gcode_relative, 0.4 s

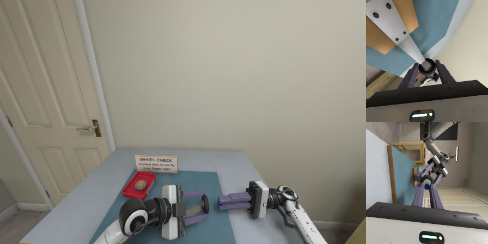R 450 -225 93, 11 99 -1, 15 -1 99, 18. L 460 -157 92, 27 -85 -45, 77 -8 63, 58. Base. Camera 161 -18 538, 92 -19 -35, -20 -98 0

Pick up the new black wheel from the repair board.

T1 G91 G1 X0.9 Y5.7 Z0.2 A0.0 B0.0 C0.0 S9.6
T2 G91 G1 X-0.4 Y0.6 Z-0.2 A0.0 B0.0 C0.0 S47.6
